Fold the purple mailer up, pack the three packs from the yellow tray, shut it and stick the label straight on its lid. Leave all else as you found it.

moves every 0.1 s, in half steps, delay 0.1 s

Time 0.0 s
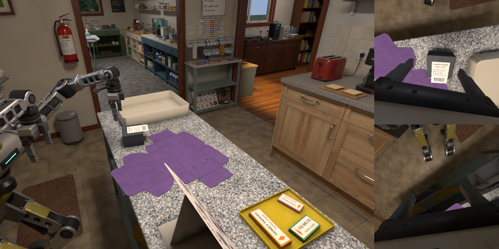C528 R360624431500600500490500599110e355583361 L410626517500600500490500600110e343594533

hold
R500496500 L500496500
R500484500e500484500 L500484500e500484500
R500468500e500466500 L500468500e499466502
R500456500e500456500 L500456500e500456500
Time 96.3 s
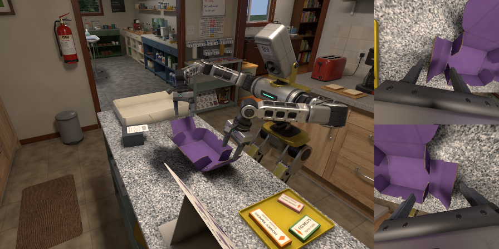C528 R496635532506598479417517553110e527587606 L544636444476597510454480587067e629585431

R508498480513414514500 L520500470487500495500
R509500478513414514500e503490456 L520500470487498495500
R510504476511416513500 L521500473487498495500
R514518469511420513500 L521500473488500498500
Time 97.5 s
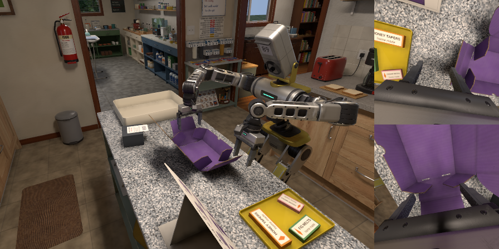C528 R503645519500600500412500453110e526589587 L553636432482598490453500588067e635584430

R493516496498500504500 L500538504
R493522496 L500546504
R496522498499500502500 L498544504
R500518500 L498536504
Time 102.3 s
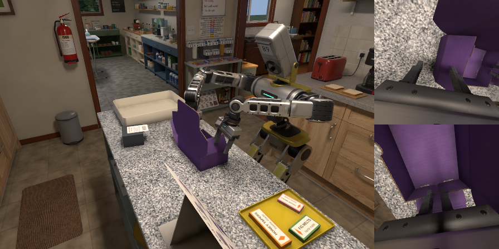C528 R504655517499600499412499453018e525594586 L535644466473596506453481586066e616586436

L480556535514502507500
L482558531502502501500e472516510
R501516503 L490564520487500491500e458502525
L496564500473500486500
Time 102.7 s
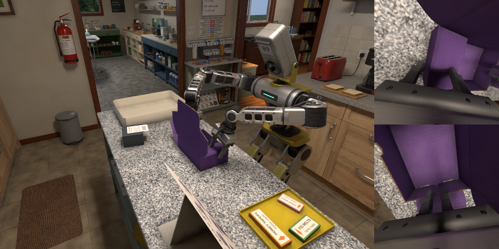C528 R504655517499600499412499453018e525594586 L532657472472596508454480586067e611590438

L490548484471500494500
L482530475476498508500
L480522469479498514500
L480520469482500513500
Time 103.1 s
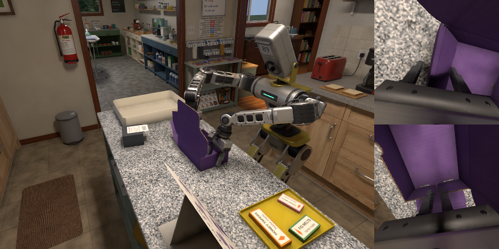C528 R504655517499600499412499453018e525594586 L529665468470595490453495588067e605590441

L482516475485500512500
L485514481486498509500
L492508489
hold
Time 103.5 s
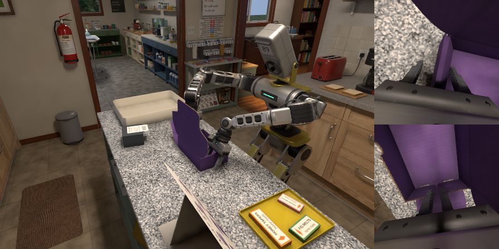C528 R504655517499600499412499453018e525594586 L526667464464591481453500588067e604590442

L497502496
hold
hold
L498502499500500500460
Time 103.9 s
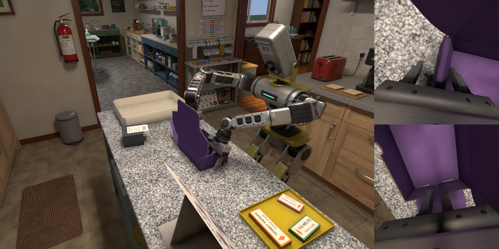C528 R504655517499600499412499453018e525594586 L526667464464591481453500588067e604590442

L498502499500500500460
L498500499500500500460
L503504490498498499470
hold
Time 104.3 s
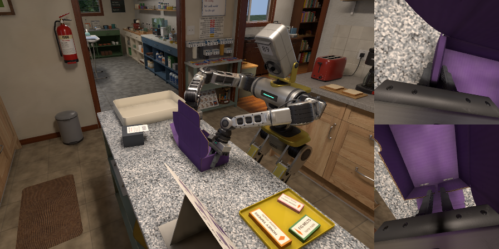C528 R504655516499600499412499453018e525594586 L526667463464591482453498588013e605590441

hold
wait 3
L497502505
hold
hold
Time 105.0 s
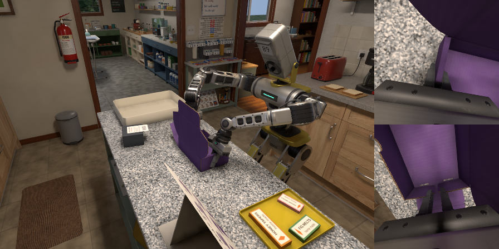C528 R504655517499600499412499453019e525594586 L526667463464591481453500588009e604590442

L497502505500500500508
L497504505
L497512505
L497520505
L497530505500500500508
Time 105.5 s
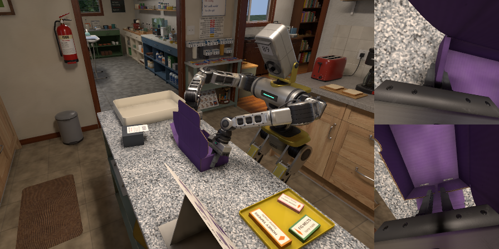C528 R504655517499600499412499453019e525594586 L526667463464591481453500588010e604590442

L498536504
L498542504500500500508
L498548504
L496548503
